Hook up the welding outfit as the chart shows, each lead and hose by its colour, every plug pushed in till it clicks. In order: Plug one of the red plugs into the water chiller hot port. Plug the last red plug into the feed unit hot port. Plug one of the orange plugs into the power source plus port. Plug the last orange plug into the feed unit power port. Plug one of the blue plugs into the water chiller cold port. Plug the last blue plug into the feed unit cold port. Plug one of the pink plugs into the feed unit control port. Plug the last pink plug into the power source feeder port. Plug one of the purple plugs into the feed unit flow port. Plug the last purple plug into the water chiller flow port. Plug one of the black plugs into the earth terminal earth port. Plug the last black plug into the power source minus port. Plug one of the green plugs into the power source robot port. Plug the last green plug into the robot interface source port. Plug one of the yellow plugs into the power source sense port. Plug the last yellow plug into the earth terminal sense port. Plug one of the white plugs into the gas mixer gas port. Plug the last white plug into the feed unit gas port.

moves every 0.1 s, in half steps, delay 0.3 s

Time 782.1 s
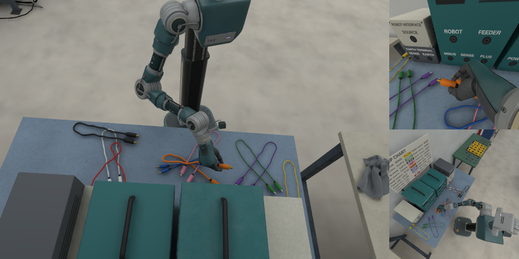C560 R550750350563577488482500402006t515533624i515563625m507545562r490542556l478542551e467739435

R536400502494508478500
R538402504494508476500
R538402504492506474500e548500477
R540402504492506472500e550498477
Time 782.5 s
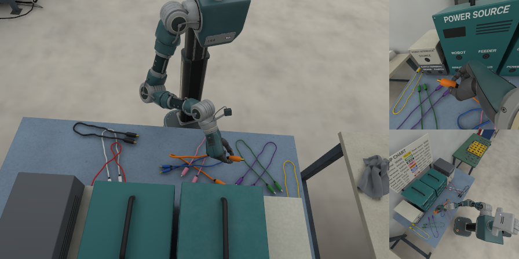C560 R557729350572567483477500403006t515533624i515563625m507545562r490543556l478542551e475740430

R538402504492508472500e558496477
R538404504492508474500e552490471
R538404504490508474500e535480458
R536402504490508474500e519470446
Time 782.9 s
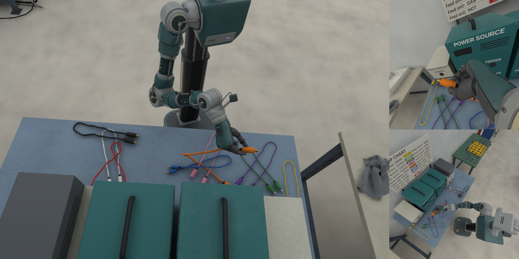C560 R565707350583551476472500404006t515533624i515563625m507545562r490543556l478542551e487739425

R532400504490506474500e517464442
R530400504490506474500e521462444
R530400506490506474500e521456442
R532400506490508476500e523452442
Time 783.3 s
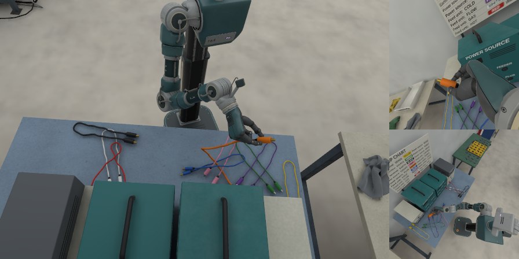C560 R572689350588535469467500406006t515533624i515563625m507545562r490543556l478542551e492736418

R530400504488508476500e525448444
R530400504488506476500e521442444
R526400504488506476500e513432440
R520398504490506478500e513426442
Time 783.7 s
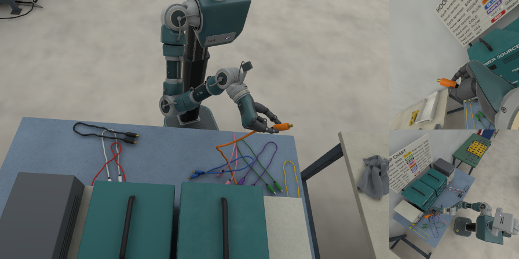C560 R579664350591513461461500408006t515533624i515563625m507545562r490543556l478542551e498724403

R514396504490508478500e519426450
R512394506490506480500e525428458
R510398506490506482500e518424460
R508408506490506484500e506424464
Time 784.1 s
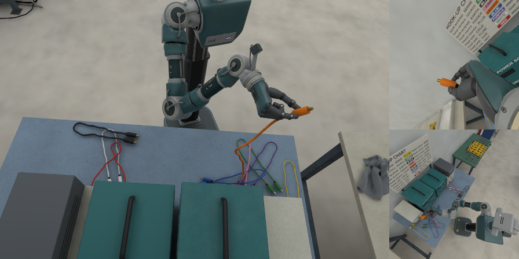C560 R584642350590494457457500410006t515533624i515563625m507545562r490543556l478542551e502709391

R506424504492506486500e504434472
R504454504496504492500e506464486
R504482504e500488494
R502496504
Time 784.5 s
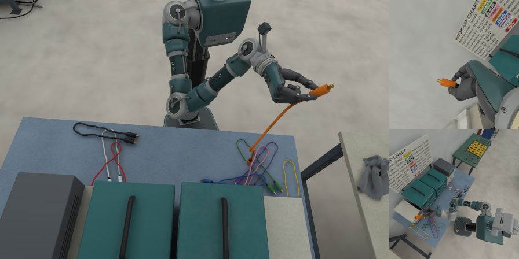C560 R585623350587481454453500412006t515533624i515563625m507545562r490543556l478542551e505697385

hold
hold
hold
hold
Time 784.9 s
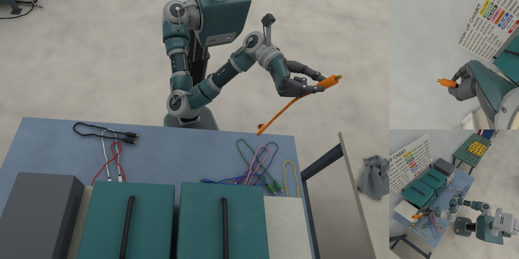C560 R586617350585477453451500413006t515533624i515563625m507545562r490543556l478542551e506691383

R504500506
hold
hold
hold
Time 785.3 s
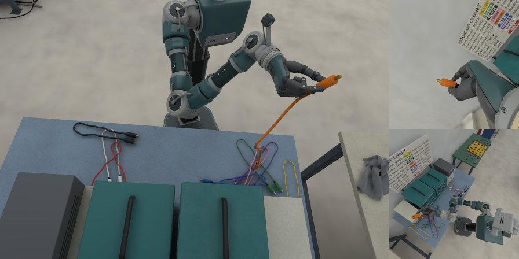C560 R585618350585477453451500413006t515533624i515563625m507545562r490543556l478542551e506692383

hold
hold
hold
hold
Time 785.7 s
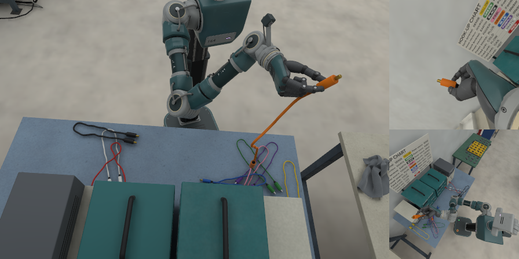C560 R586618350585477453451500413006t515533624i515563625m507545562r490543556l478542551e506692383

hold
hold
hold
hold
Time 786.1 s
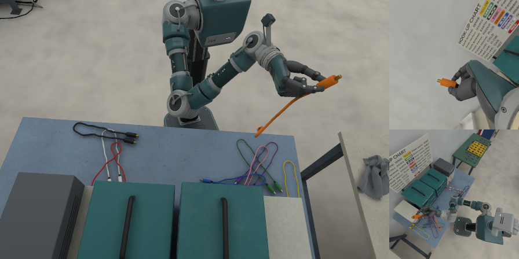C560 R586618350585477453451500413006t515533624i515563625m507545562r490543556l478542551e506692383

hold
hold
hold
hold
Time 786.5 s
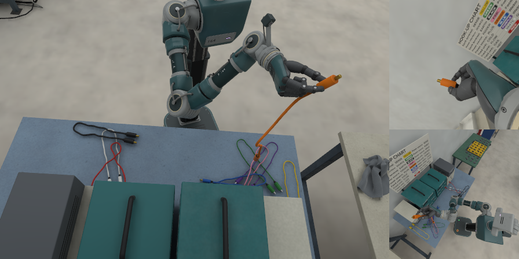C560 R586618350585477453451500413006t515533624i515563625m507545562r490543556l478542551e506692383

hold
hold
hold
hold
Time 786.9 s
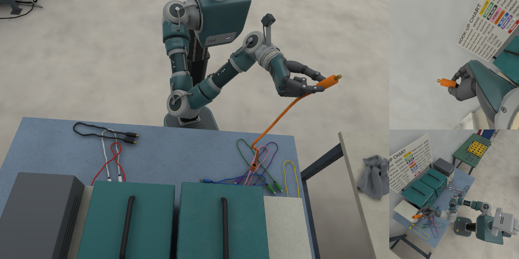C560 R586618350585477453451500413006t515533624i515563625m507545562r490543556l478542551e506692383

hold
hold
hold
hold
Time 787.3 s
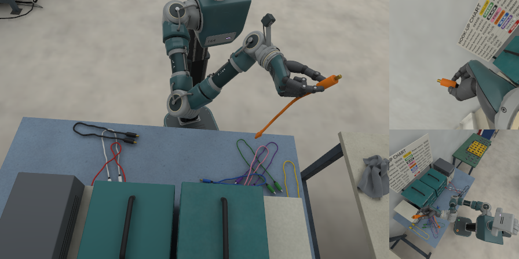C560 R586618350585477453451500413006t515533624i515563625m507545562r490543556l478542551e506692383

hold
hold
hold
hold
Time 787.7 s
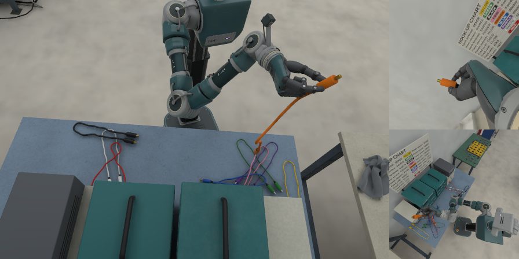C560 R586618350585477453451500413006t515533624i515563625m507545562r490543556l478542551e506692383

hold
hold
hold
hold
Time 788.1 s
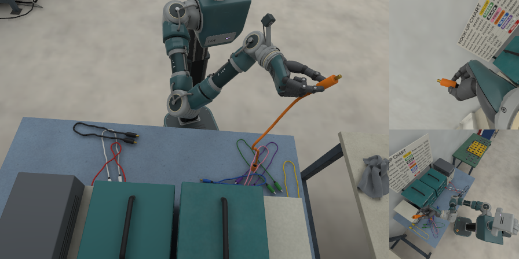C560 R586618350585477453451500413006t515533624i515563625m507545562r490543556l478542551e506692383

hold
hold
hold
hold
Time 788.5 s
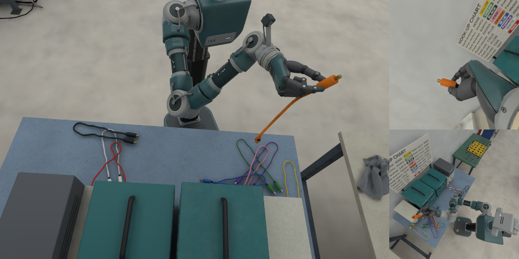C560 R586618350585477453451500413006t515533624i515563625m507545562r490543556l478542551e506692383

hold
hold
hold
R490522502502508504500
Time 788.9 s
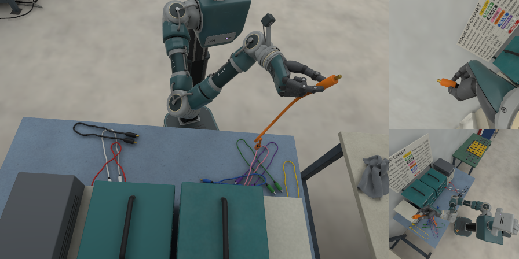C560 R586618350585477453451500413006t515533624i515563625m507545562r490543556l478542551e506692383

R478550502504516508500
R468572500508524512500e478532510
R462582498510528514500e476532512
R458588495512530514500e476534514
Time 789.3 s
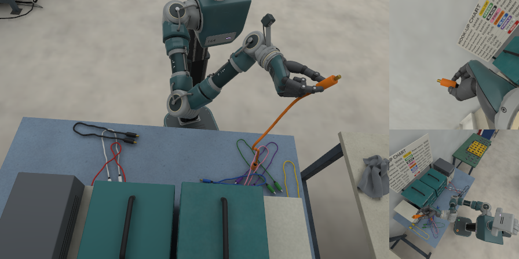C560 R585619350584478451450500414006t515533624i515563625m507545562r490543556l478542551e505692384

R458588497514530514500e478536516
R454586499514528514500e472534516
R448584501516524514500e464532516
R442580503516518514500e456532517
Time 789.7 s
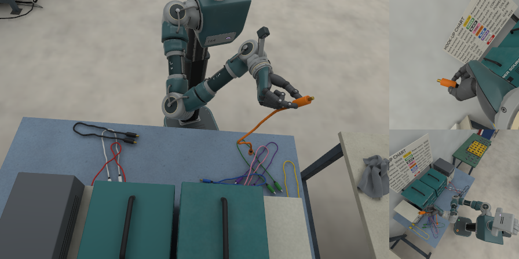C560 R575639348573491433432500426006t515533624i515563625m507545562r490543556l478542551e499702387

R438578503516516514500e450532521
R438578505518516514500e448530523
R440578505518516512500e458542533
R440576505518516512500e475564552
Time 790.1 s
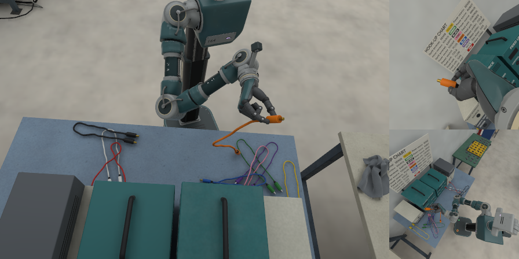C560 R563657348562506422422500438006t515533624i515563625m507545562r490543556l478542551e490709391

R440576503518516512500e489578566
R442576505518518510500e499578574
R442578505520520510500e509574578
R440576503520522510500e517568582
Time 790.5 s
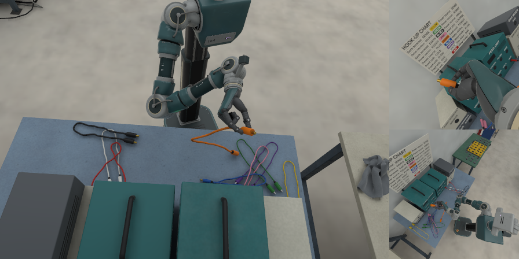C560 R549675348552521417415500447006t515533624i515563625m507545562r490543556l478542551e484721401

R440576503522524510500e525562584
R440578503522526508500e535556584
R442578501522526508500e527542572
R450582497522524506500e507526550
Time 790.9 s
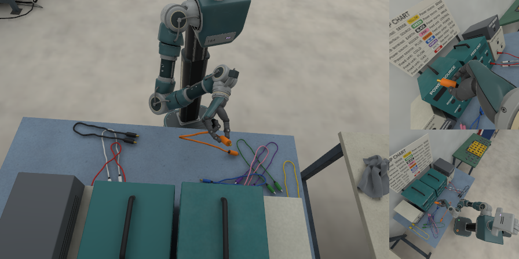C560 R535692348537537415408500460006t515533624i515563625m507545562r490543556l478542551e487735418

R460584496522522506500e498514530
R476590490524520504500e498508518
R492594486524518504500e500502506
R502598484522518504500e508502504
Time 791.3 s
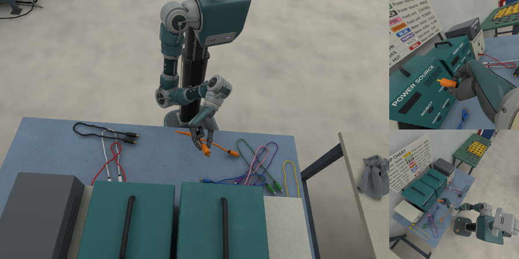C560 R522710348520552417403500476006t515533624i515563625m507545562r490543556l478542551e489742430

R504598484522516504500t506532485e520504504
R504598484524516502500e526502504
R502598482522516500500e528500500
R502592480520514500500e530498494
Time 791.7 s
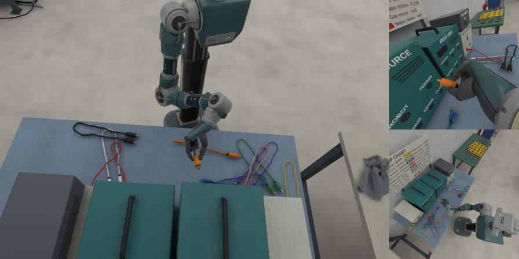C560 R520731345508566425401500489006t515533624i515563625m507545562r490543556l478542551e491743432

R502584478520512500500e530496488
R502566474514510498500e524492482
R500548468508506498500
R498530462
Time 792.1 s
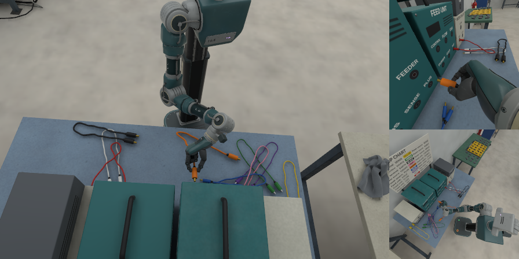C560 R520752341500577436400500500006t516533624i515563625m507545562r490543556l478542551e497743431

R500520460502500500500
R500514464
R500510474
R500504486
